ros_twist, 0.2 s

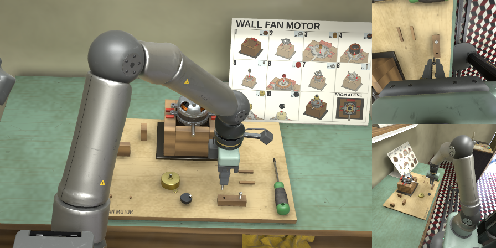R 361 -312 100, 0 0 -100, -100 -1 0, 8. Base. Camera -701 -164 1191, 76 -3 -65, -1 -100 4

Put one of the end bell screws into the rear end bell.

twist: {linear: {x: 0.152, y: 0.090, z: 0.127}, angular: {x: 0.00, y: 0.00, z: 0.00}}
gripper: {position: 0.000}
cmd_vel: {linear: {x: 0.000, y: 0.000}, angular: {z: 0.00}}
